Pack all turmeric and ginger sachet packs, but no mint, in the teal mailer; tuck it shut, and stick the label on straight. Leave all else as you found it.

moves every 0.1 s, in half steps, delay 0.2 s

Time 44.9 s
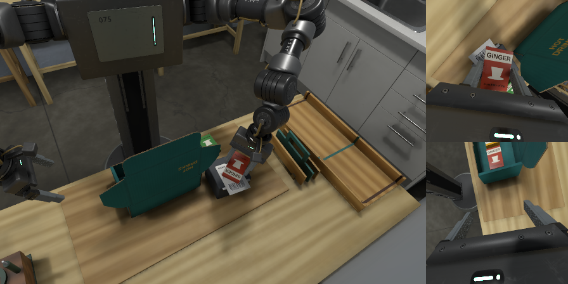C551 R416668346544586526551500414110e335591365 L541677373473596491411479539058e576585436

L433500610498500473500
L396500572492498464500e452456451
L375504534488490463500e403450392
L368512489485476474500e370462363
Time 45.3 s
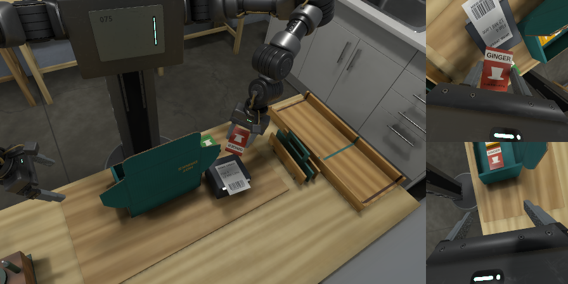C551 R417668346544586526551500414110e336591365 L539676397482598493406485532058e583583449

L369518454480462487500e358484366
L372524437478452499500e354504381
L376526432476450502500e351514396
L377526430476450505500e350520413
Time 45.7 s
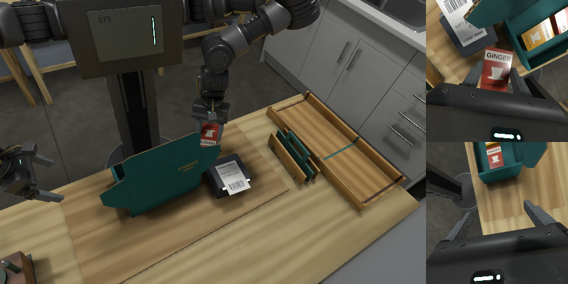C551 R416668346544586526551500414110e335591365 L514678398503598482402506519058e561576426

L376524429474450508500e344526428
L375524426473450510500
L378526429473452510500
L392536434476456509500
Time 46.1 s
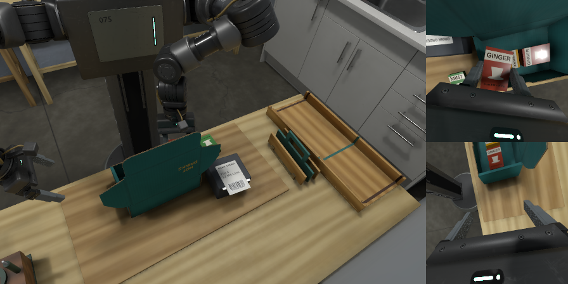C551 R416668346544586526551500414110e336591365 L490683384509595469401504484058e532579408

L409548442478462509500
L444560461485476506500
L480562480492490504512e479576484
L503542492e510554490
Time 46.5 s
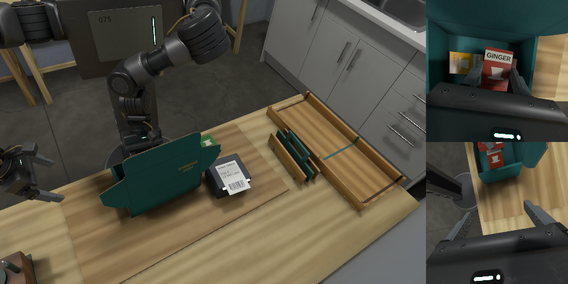C551 R416668346544586526551500414110e336591365 L468690371514589457410494457058e505589400

L508520499e514528495
Le503504500
hold
hold
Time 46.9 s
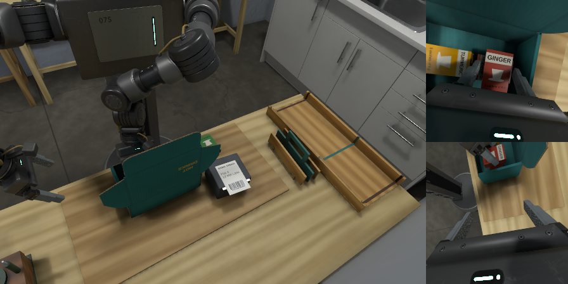C551 R417668346544586526551500414110e335591365 L466698369515588455412490453070e503599398

hold
hold
hold
hold
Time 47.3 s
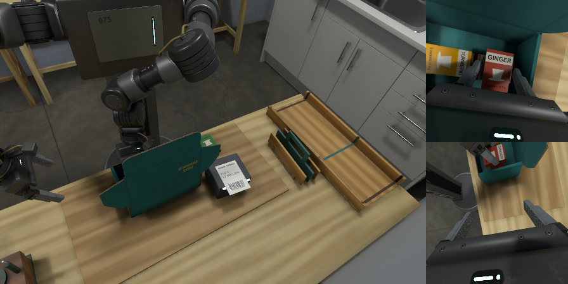C551 R416668346544586526551500414110e335591365 L466698369515588455412491453070e503599398

R526488479496500509488 L499462504501502498500
R556474455490502520473 L500420507502508494497
R585462436485504526500 L506384509509524484500
R593458432483504530460e648432466 L514372511518540473495e504382535
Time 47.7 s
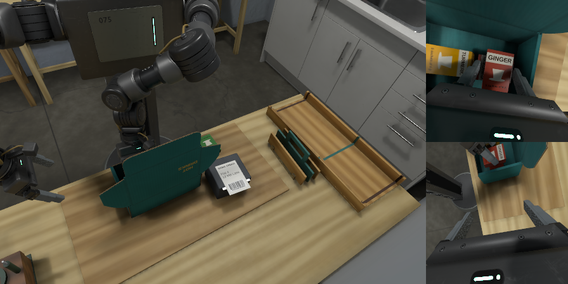C551 R417667345543587526551500414110e337591364 L466697369515588455412491453070e503598399

R594456428482504531500e664432478 L516364512522552467500e501372546
R591456426482504531474e676440492 L516360509525558464496e490360563
R592456424480504530500e686452505 L521362506528562463500e496370569
R592456427480504530487 L533364500526564465495e504388571
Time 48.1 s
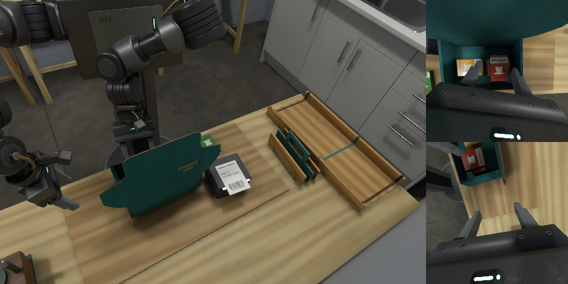C551 R434660332526595516549501413067e365578357 L468673371518590459404508474063e504577405

R587458430481504528500 L550372490526562469500
R577464440484504525500 L568380479522560471496
R549476462 L585396464518554476500
R520490483495502506500 L596412452513550480496
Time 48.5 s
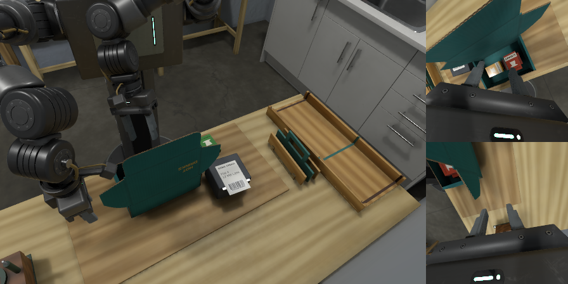C551 R451651318507600504547500412040e402571360 L473646371524591466407532519054e505554418

L604436445512546487500
L609460444514544491497
L617498450523540500500
L621534458530536507500e568534486
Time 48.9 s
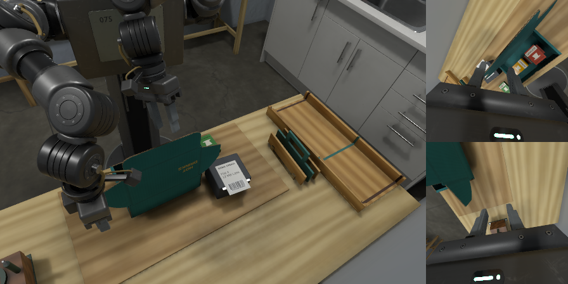C551 R458648313500600499546499411040e417573364 L491629363525591467424539551046e516546426

L612568467536532515500
L596586475537526520500
L579588482534522521500e540582450
L565578486528518519497e527582450
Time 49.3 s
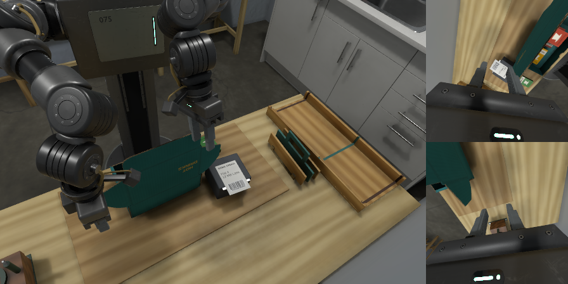C551 R458648313500600499546499411040e417573364 L514633355514597480438525575043e529552424

L539548494517512510500e512556467
hold
hold
L496496502500500500500
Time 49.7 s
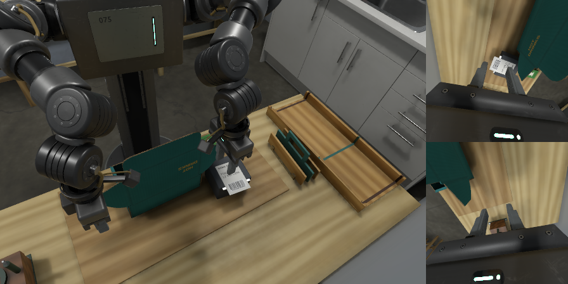C551 R458649312500600499545499411040e417573364 L527648351500600499446501584040e535566416

hold
hold
hold
hold
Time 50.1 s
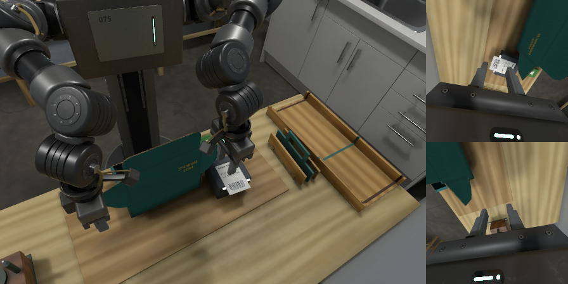C551 R457648313500600499545499411040e417573364 L527648352500600499447501585040e535567415

hold
hold
hold
B496500501
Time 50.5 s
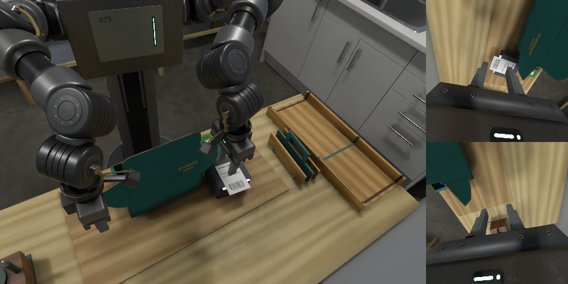C551 R458648313500600499545499411040e417573364 L527648352500600499447501585040e535567415

B484500503
B468500506
B455500508
B450500509
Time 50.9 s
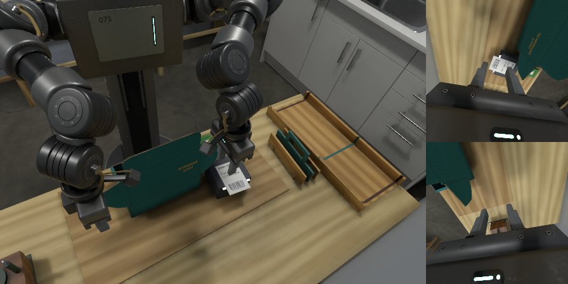C551 R458649314500600500546500411040e417573366 L527649353500600500447500585040e534567418

B453500509
B464500507
B480500504
hold
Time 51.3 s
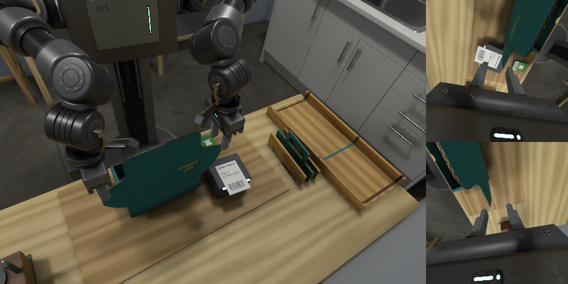C551 R453648334501600499548499412040e410572384 L522647375500600499445501583040e529566439

hold
hold
hold
hold
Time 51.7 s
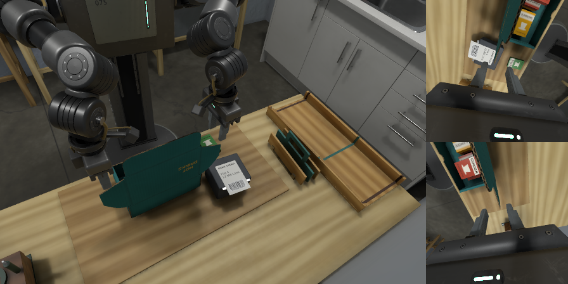C551 R453650337500600500549500413040e411573388 L522649378500600500444500583040e527567443

hold
hold
hold
hold
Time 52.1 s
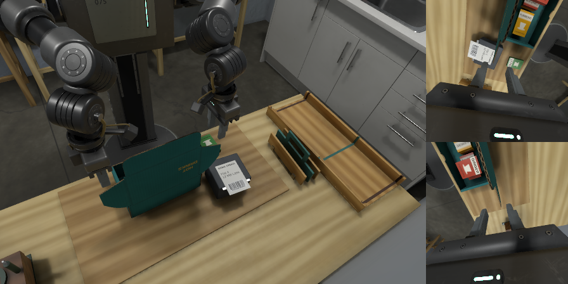C551 R452647339501600499548498412040e411573388 L520647380501600499444501583040e527567443

hold
R498524503500496500500 L496526502500504500500
R498556496502492501500 L498560496502508501500
R500580493 L500582493502508501500e520558477
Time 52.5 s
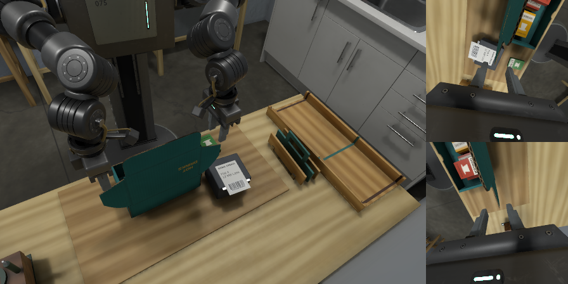C551 R453649338500600499548499412040e411573388 L521648379500600500444501583040e527567443

R502574491502496501460 L502576491502504501461
R501548498 L501550498
R499520504 L498522503
R498504506 L498504506
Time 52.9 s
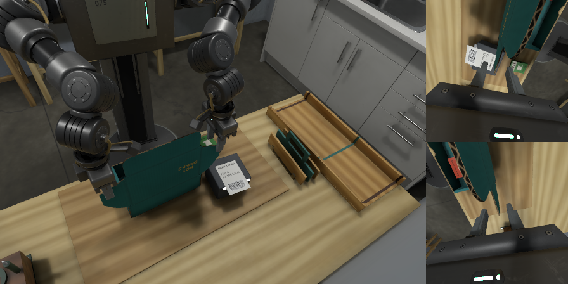C551 R453661337500600500552501414040e410580385 L521661378500600501448499585040e530576440

hold
R501502498
hold
hold
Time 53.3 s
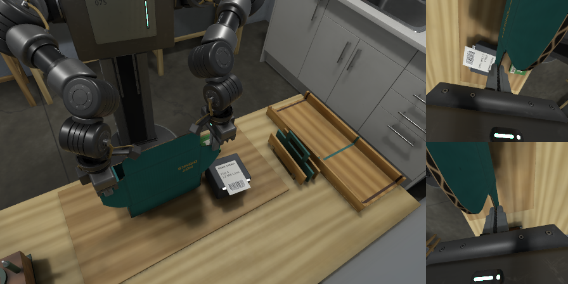C551 R452664338500600500552500415003e410581384 L520664379500600500448500585002e530578439

hold
R495502506498516499506 L495502506498484499506
R492502514498532499500 L490502513498468499500
R489502522497546498500 L486502519497454498500
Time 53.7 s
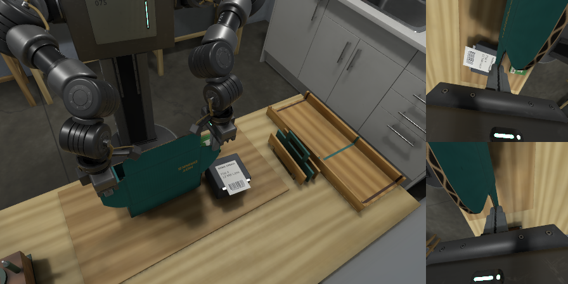C551 R453664337500600500552500415002e410581384 L521664378500600500448500585002e530577439

R489502524498552496500 L483502520496448499500
R491504528498558496500 L478502519496442499500
R493504530499562494500 L476504519496438499500
R496504532499568494500 L472504517494434501500
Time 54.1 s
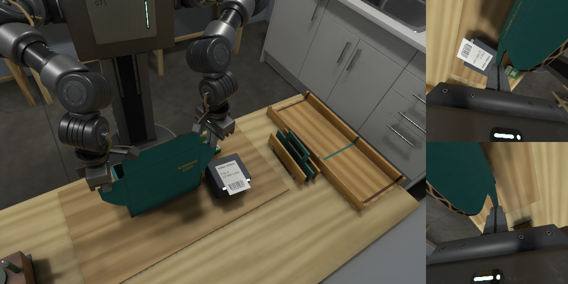C551 R451664341501600497528497404002e403580382 L518664381501600498427503569002e534578441

R499506534498570493500e463502490 L470504517494430501500e508502503
R501508538497572490500e463502490 L465506516492428501500e500494503
R502510541494572488500 L464510515487430500500e500498500
R504512541494570485500e463506492 L462512514484430501500e502506497
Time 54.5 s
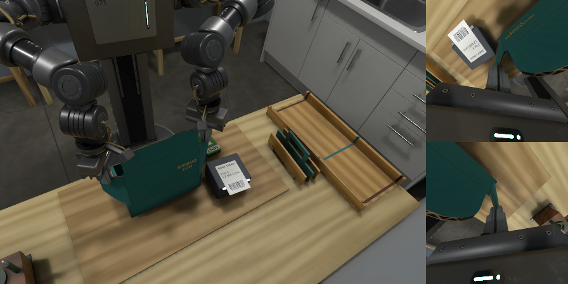C551 R450664347503600494484495401002e395581379 L513664385503600494405505532002e538579442

R506514539492568484500e471500496 L460514513483432502500e494502495
R507518540490566480500e472504494 L462516514479434502500e485494494
R506522539490560477500e473514492 L462520514476440499500e482498491
R504526538486550475500 L466524515473448500500e482508487
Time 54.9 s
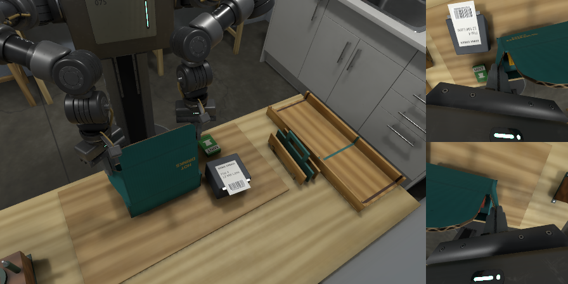C551 R451666354508599486440494420002e388581378 L506666388508599486401506485002e538578442

R501530536485542474500 L468528516471458498500
R498536533479532474500 L471532518468468496506e466510479
R493540530476522475506 L476538519467478490500e439498474
R491544526474510478500 L482542521468488486500e423500470
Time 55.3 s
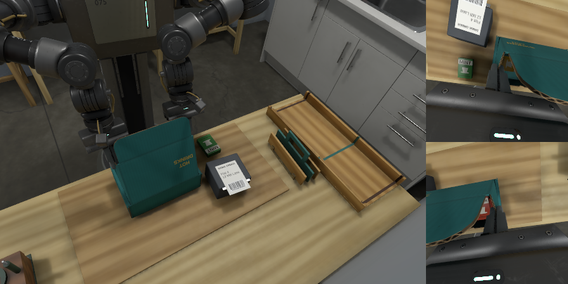C551 R451670361517594471415499447002e383584376 L500670391517594471413501450002e534579440

R489546522473502480500 L484544521469496484500e408506466
R488546519470500483500 L488544519470500483500e396514465
R491544516472500484500 L491542516473500482500e391526466
R494542511475500486500 L494540511475500484500e394544468
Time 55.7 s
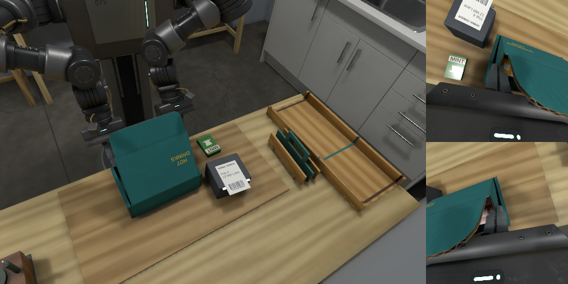C551 R450677367529583452411505455002e382590374 L496677395529583452419495442002e520579434

R496536509478500489500 L496534509480500487500e408550476
R498524506488498493500 L498522506488500493500
hold
hold
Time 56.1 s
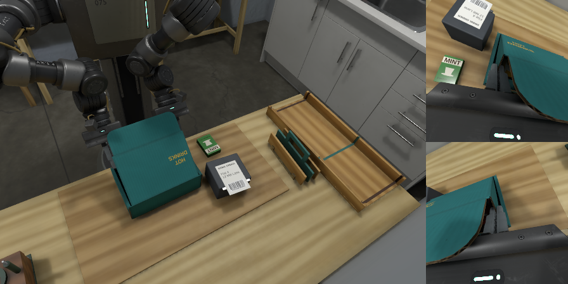C551 R448684369537569438411507454002e391599374 L494684397537569438418494443002e499586428

R502504501 L500502500
hold
R498504499502500504521 L500502500502500501490
R495504496
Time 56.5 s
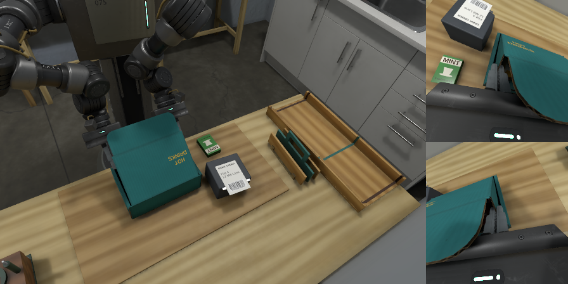C551 R448685369539566436412507453002e392601374 L494685397538567436418493444002e496588427

R494504495
R495502496
R491494508502500501500e505482504
R486482525504500501500e532452514
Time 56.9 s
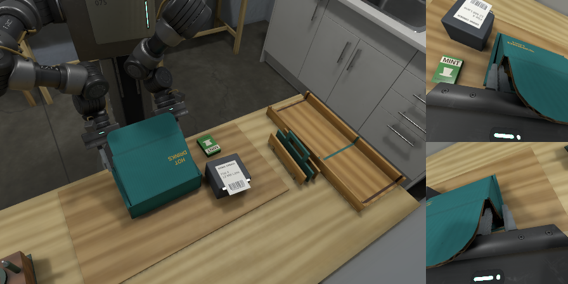C551 R447686369538567437412506454023e391601373 L494685397538567436418493444002e496588427

R478472539505500504500e554424525
R478468543506500505500e559414534
R464468528515508504497e499424522
R444464505530520500500e393436500
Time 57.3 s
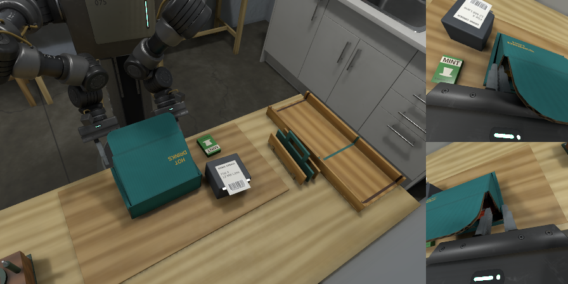C551 R444682374538569439412506453023e395593376 L494685397538567436418493444002e496588427

R432454487548534496500e316446495
R439436484561544488493
R472418491569550484492
R512404501569552482500
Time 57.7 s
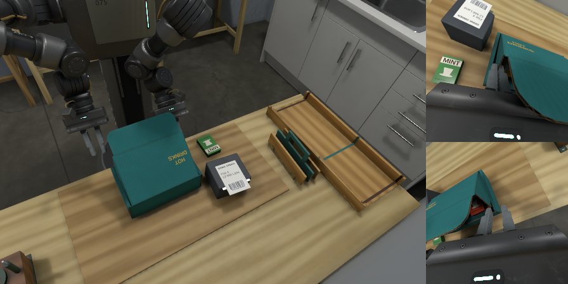C551 R434674375529582450406516470015e382580378 L494685397538567436417493444002e496588427

R550400507567552480497
R575404514564554481500
R586422525560558487500
R590446537556562495500e569480502
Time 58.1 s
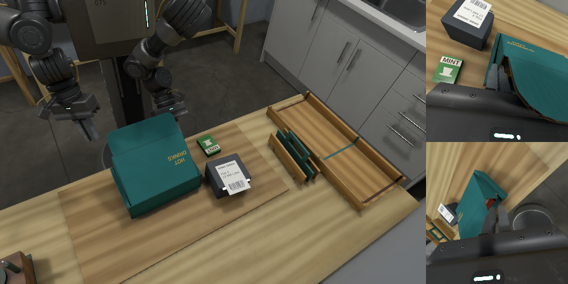C551 R436656375528594480406532515008e360571383 L494685397538567436417494444002e496588427

R587478550549564504492
R584504558542566511500
R573526562534562518500
R563538560526558519500
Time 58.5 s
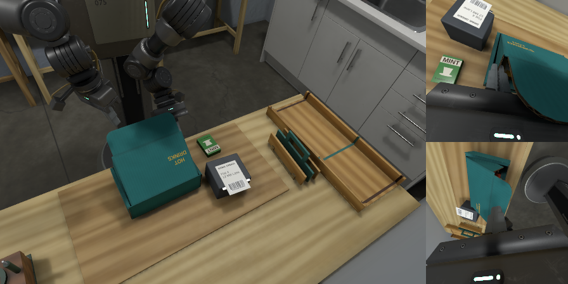C551 R453647383527596503423520561000e371567384 L494685397538567436417494444002e496588427

R544544545515542516500
R524548525508522509500
R507540508
hold
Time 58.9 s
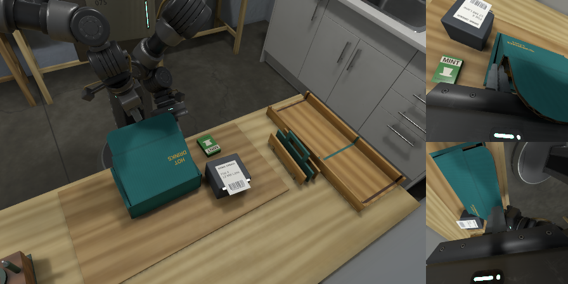C551 R464654393518598510448501585000e390571383 L494685397538567436417494444002e495588427

R498506499 L504502501502498501521
L509502504
L511502506
R501500498
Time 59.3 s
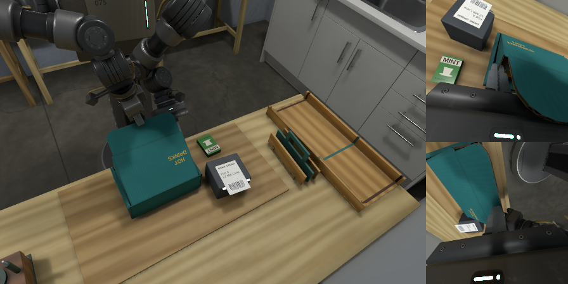C551 R464658393518598511449500586000e392574381 L494685397538567436418494444002e496588427

L496494509502500501500
L485482524506500505500e493470510
Re502492504 L477474538512502507500e482446517
L475470544514500508500e480436523
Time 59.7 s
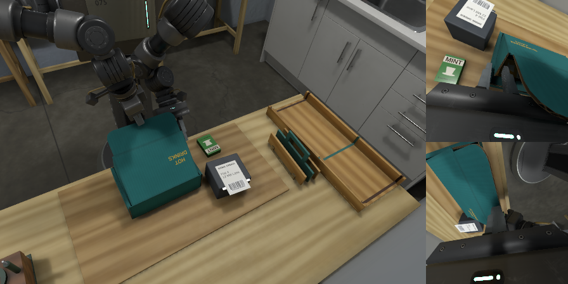C551 R465658393518598511448500586000e392574381 L495685399538568437418493443023e497588428

L491464546513500512506
L521452546513496520500
L556438542514496528516e656416562
L576432535516494535500e709420594
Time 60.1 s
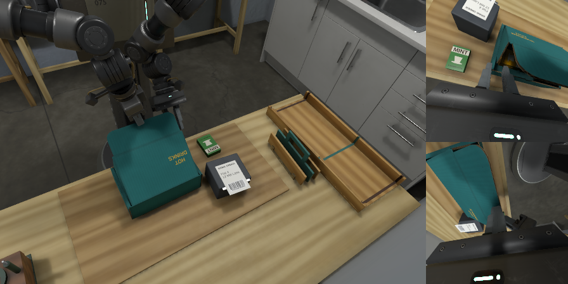C551 R464658393518598511449500586000e392573382 L491679407533575443418493443023e495577431

L584434515517494538511
L580448470518496539500
L570472423518500536507
L554496385516502529500e597558540
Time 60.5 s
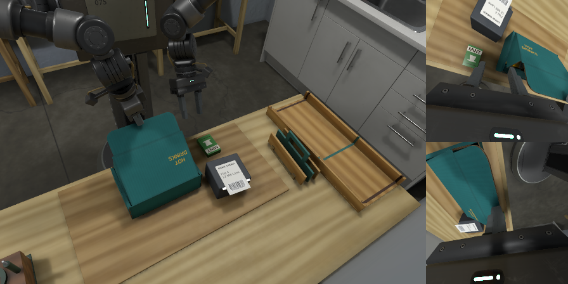C551 R464658393518598511449500586000e392573382 L505666412517587453424481438050e530563447

L537514370512504521507e535556494
L526522365510504517500e498554463
L525526364508504516507e480558447
L518530366508504516500e459558434
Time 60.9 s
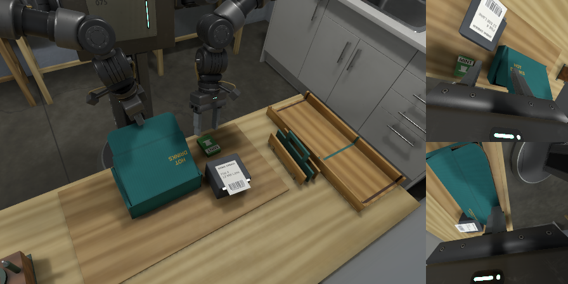C551 R465658393518598511448500586000e392573382 L515666391499592462427473437064e553572458

L503538372511506516509e436562422
L470550387513514512500
L432562407517520508507
L401570436518524503500
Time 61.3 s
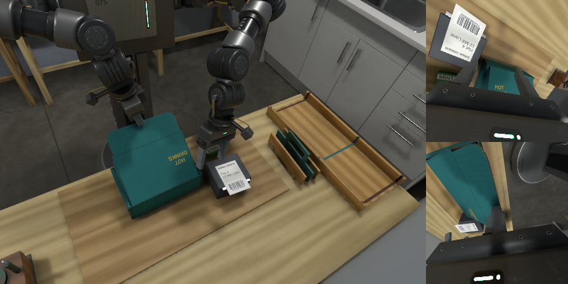C551 R465658393518598511449500586000e392573382 L518672366487594469428470438080e547583446

L387574460517524500503
L396580479513522500500
L422586491510516500500
L454586501
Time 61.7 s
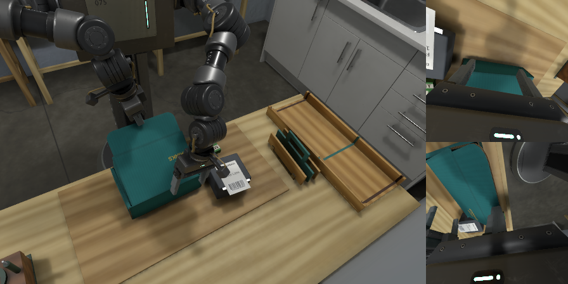C551 R465658393518598511449500586000e392573382 L500685354480597483420474446090e523597430

L478578506
L490556513
L491534516
L494514511
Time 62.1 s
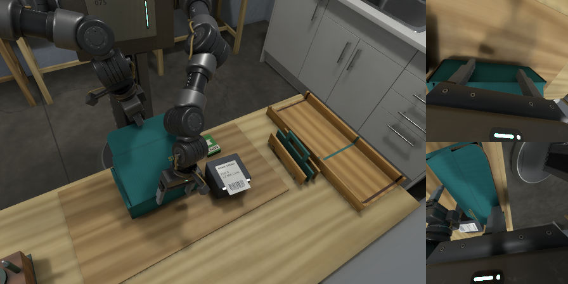C551 R464658393518598511449500586000e392573382 L492700354479597488417476450090e511611425

L496504505
hold
hold
R493526512
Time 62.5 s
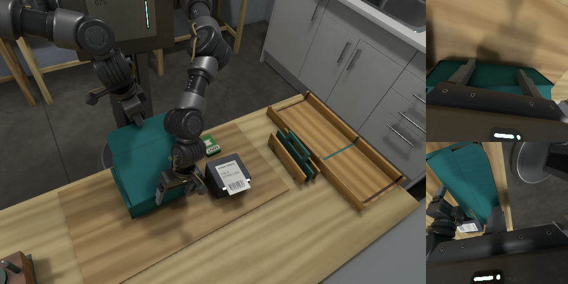C551 R464658393518598511449500586000e392573382 L491703356480597487417476450090e512612426

R484552525498498499500 L500502503
R478574533
R478580533 L500502503500498500500
R481582528
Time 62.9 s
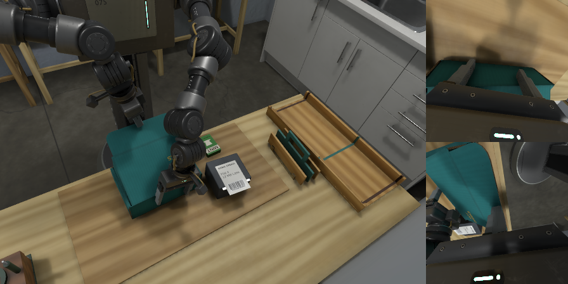C551 R463664396518598511448500585000e391576381 L491703356479597487417476450090e512612426

R485582524
R490582517e514552488
R492580511
R495574506
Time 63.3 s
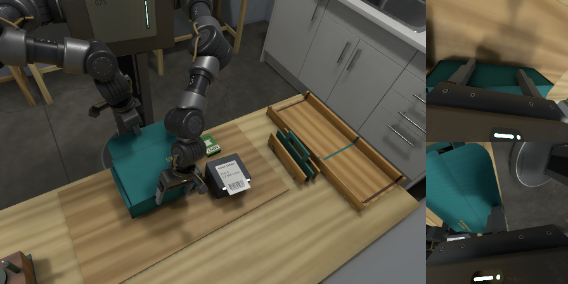C551 R459680402518598510448501585000e392586377 L491703356479597487418475449090e513612426

R500566500
R503556492
R508544486
R514532478499500502500
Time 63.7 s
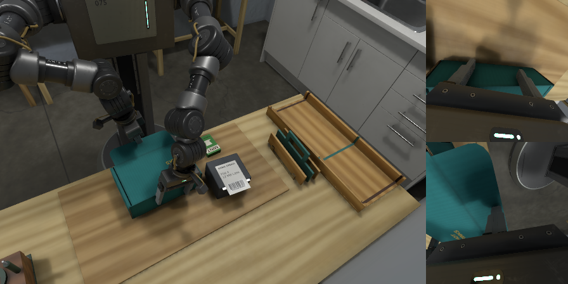C551 R458694403518598511448500585000e395597375 L491703356479597487418475449090e513612426

R518522469
R522510464
R520498463
R512478467494500495500
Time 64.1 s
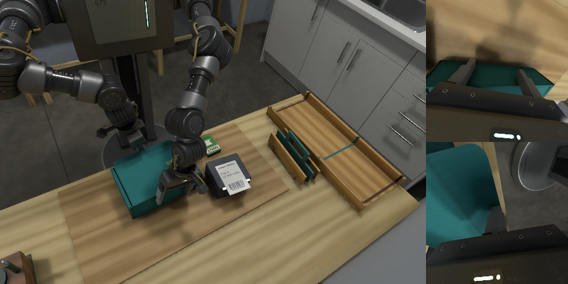C551 R461700399517598511447500585000e397602375 L491703356480597486418475449090e513612426

R503464472489500492500
R501454478484500491500e482458501
R504450481484500491500e485454504
R510448480486500492500
